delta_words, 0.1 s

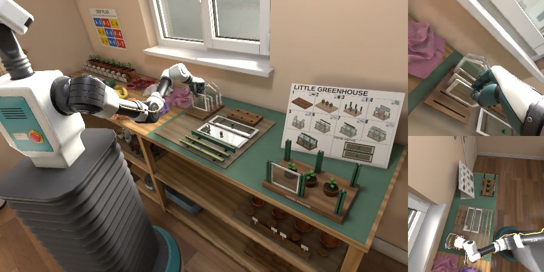R -121 651 1339, 6 100 6, 66 -9 75, 0, tips 15 40 124, 23 53 126, 6 53 125, -10 42 57, -22 41 51. Base. Camera 1555, -7 58 81, 99 13 0

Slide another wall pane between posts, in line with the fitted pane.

R right 34 up 31 near 20 ccw 6t502513495i499494497m499494497r500500500l500500499 B500500500
